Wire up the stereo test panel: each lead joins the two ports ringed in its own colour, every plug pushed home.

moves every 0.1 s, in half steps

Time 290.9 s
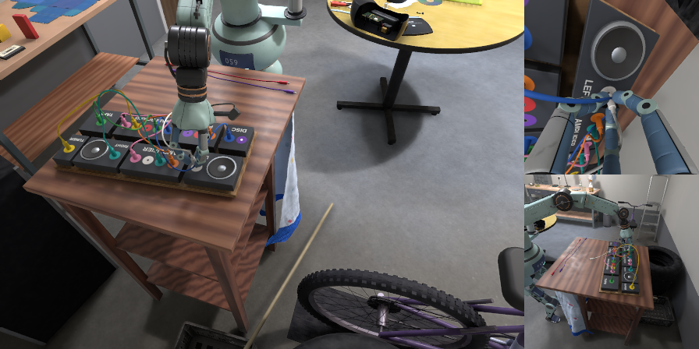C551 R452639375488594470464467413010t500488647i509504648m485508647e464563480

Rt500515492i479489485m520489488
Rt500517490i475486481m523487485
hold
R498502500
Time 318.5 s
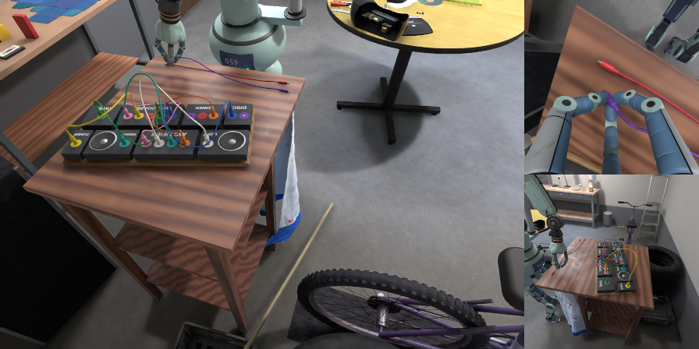C551 R414643495474596510591528468009t500485645i510505646m489505646e457514534

R498498500t500504499i490497495m510497495
R484484495496500494500t500508496i484493491m516494491
R469468488495502488500t500511494i481492488m519492488
R457454481493504482500t500510495
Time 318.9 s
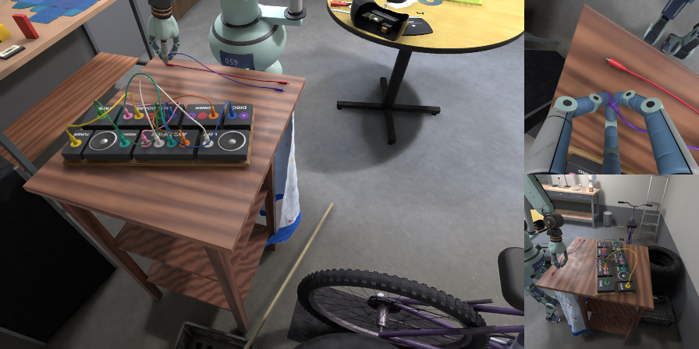C551 R409639493480598507592521467007t500488644i510505645m490505645e456513536

R454446471491506477500i481492488
R464450460488506471500
R479460449486506467500t500508496m519493488
R502466438486506467500
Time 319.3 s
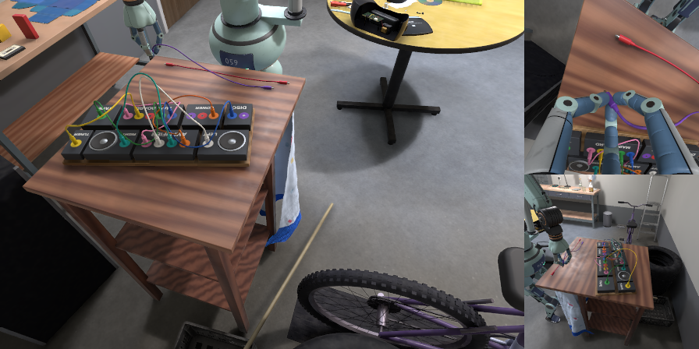C551 R403628483503600498592497461007t500488644i510505645m490505645e452514535

R522472433486506469500
R538478432486506471500
R546484433488504473500i480493487
R550488435489504475500
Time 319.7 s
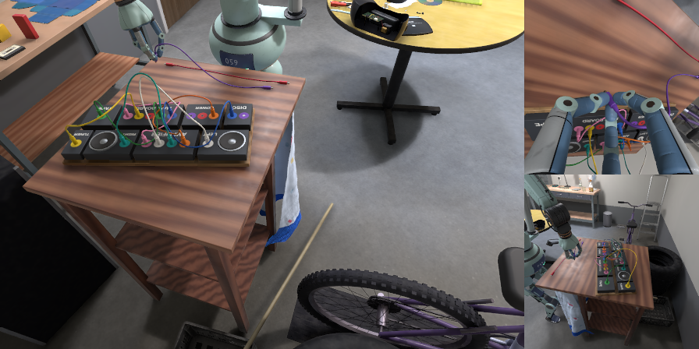C551 R412623468523597488588474459007t500488644i510505645m490505645e448517531

R552490437489506475500
R554494437488506473500i480493488m520494488
R552496437488504473500
R548498433489504477500
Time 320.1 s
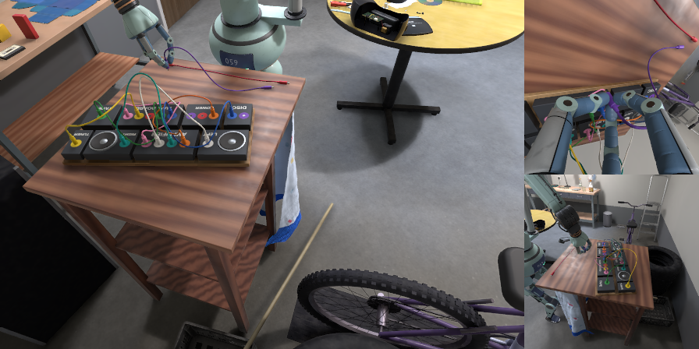C551 R423622455538590480580457459007t500488644i509505645m490505645e446520525

R548504431491504479500
R548516433
R546528435498502496500
R542536436t500507497i480494488
